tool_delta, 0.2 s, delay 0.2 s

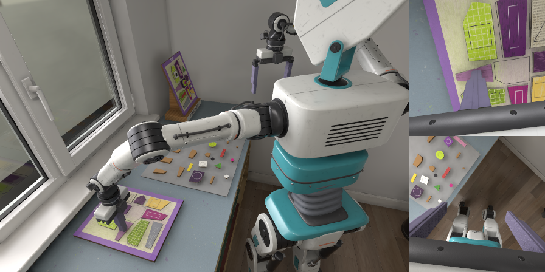R 261 439 935, 0 100 0, 98 0 20, 128. L -340 800 523, 0 100 0, 31 0 95, 0. Base. Camera 1590, -2 59 81, 100 4 0

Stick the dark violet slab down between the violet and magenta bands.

R500498500500500500500 L492517475499500500540
